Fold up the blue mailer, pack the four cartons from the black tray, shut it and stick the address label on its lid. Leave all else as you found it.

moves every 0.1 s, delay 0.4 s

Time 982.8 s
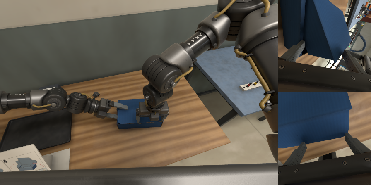C553 R513632308499600500600501507103e561528333 L480641323585553506553415503103e368577296 E498553

R499500501
R499505502 L500507501499499503500
R500514504 L502507501499499506500
R500520506 L502508501499499507500
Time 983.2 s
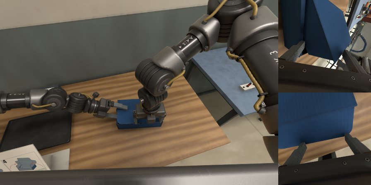C553 R512633307500600500600500507103e555529332 L479641323584554506554416503103e367577296 E498553

R500522510
R500520514500501500500 L501507501498500504500
R500518517 L501507501498500505500
R500517518e503511502 L503509501498500509500
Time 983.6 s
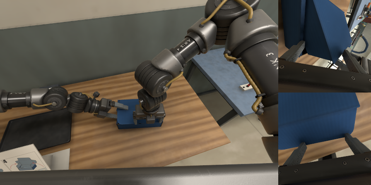C553 R511636308500600500600500507103e555531333 L480641323582556506556417503102e368576297 E498553

R499516517e500509501 L505511501499500514500
R499514513 L506512501499500517500
R499512508 L506512500499500518500
R500509503 L506513500498500518500
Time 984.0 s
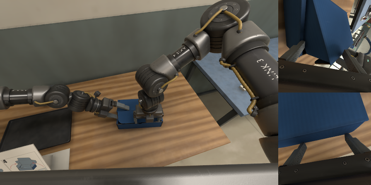C553 R511643313500600500600500507103e556538334 L480642323579561505561421504102e370575299 E498553

R500508498 L506514500498500519500e544481533
R500506495 L506515500498501520500e549481533
R500504495 L505515500498501520500
R507497494500500503500 L503513500498500520500
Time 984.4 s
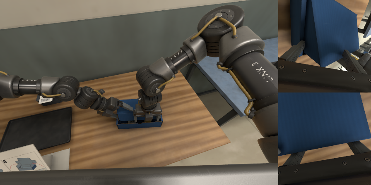C553 R511649316500600500600500507103e556542334 L482644323564577505577436505103e378570308 E498553

R518485491500500508500 L499508500499500520500
R533477492499501512500 L497505499499500521500
R548478498499501513500 L498503500499500522500
R556482507499500512500 L499505501499500521500
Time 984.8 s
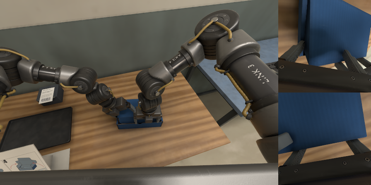C553 R511651314500600500600500507103e556545335 L484648323541591503591459506103e396562321 E498553

R559484515499500511500e603493470 L499508501499500519500
R554486525499500509500e589492464 L499510501499500516500
R546488537 L499510500499500513500
R536491543500500503500 L499509500500500509500
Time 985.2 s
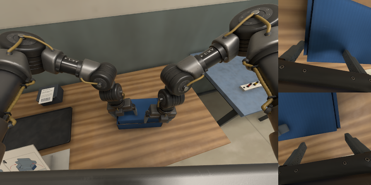C553 R525643312485599499599515506103e578541334 L484650322515599501599485506104e416555328 E498553

R527493542 L499508500500499506500
R516496531 L499506501
R507498516 L499505501500500502500
hold
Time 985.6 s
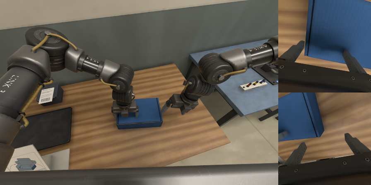C553 R545638324475597498597525506103e612538322 L483653323495600499600505506104e432554330 E498553

hold
hold
hold
hold
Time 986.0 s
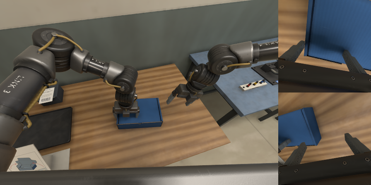C553 R552636334474596498596526506103e620537318 L484654323492600500599508507103e437554331 E498553

R499501501
R499501502
hold
R499500501
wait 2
